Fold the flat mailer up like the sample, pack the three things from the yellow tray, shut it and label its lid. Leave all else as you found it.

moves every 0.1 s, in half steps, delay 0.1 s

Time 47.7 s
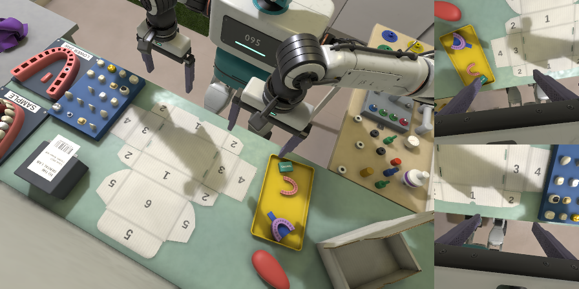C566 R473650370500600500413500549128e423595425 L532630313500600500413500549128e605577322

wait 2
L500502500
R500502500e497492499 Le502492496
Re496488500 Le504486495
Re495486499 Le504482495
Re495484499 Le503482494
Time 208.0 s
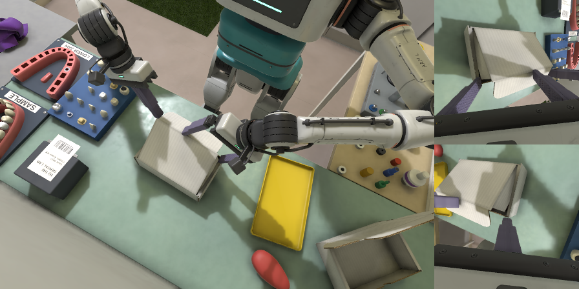C566 R468652345538589474420546539000e414589432 L500652317450583522424445535126e608586304

R563454540488498503500
R581462513486498504500
R590474480487498501500e507478452
R590484457487498501500 Le503506501
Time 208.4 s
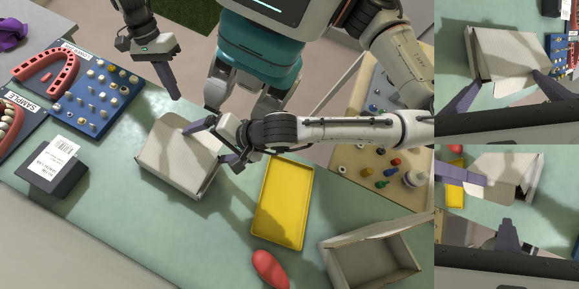C566 R485644349536586464418547533000e415585432 L500652317450584522424445535126e608586304

R583490452489500502500
R572492456491500501500
R541494471493500500500
R515498489
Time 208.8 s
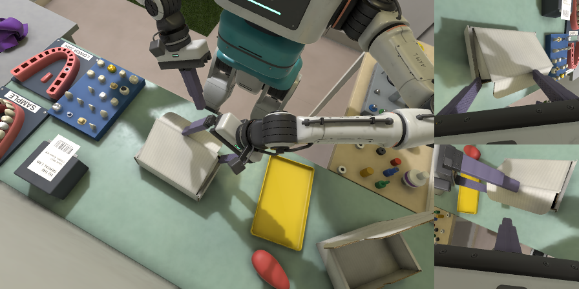C566 R499642341534584458417548529000e418582417 L500652317450584523424445535126e608585305

hold
R498502497
R498504489
R502508464502502499500 L504528495501496502500
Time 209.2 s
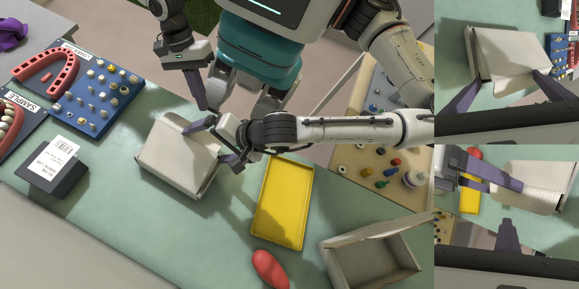C566 R500642340535584458418549529000e418583416 L500652317450584522424445535126e608585305

R509516437502506499500 L503528494501494502500
R509526428500506500500 L503528494503494501500
R503534433500506500500
R495534452
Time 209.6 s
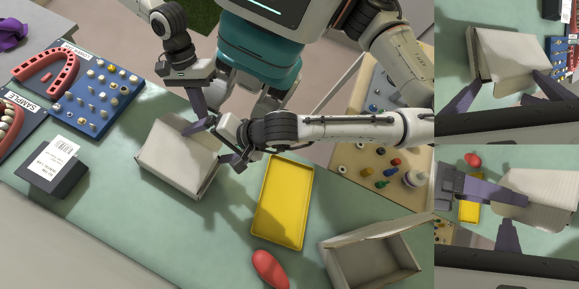C566 R501647327533584457419549533000e422585405 L500652317449583520423445533126e608584305

R492532470e509506483
R488526475e501506495 L503528498504500502500
R487522473
R487518473 L503528498502500499500
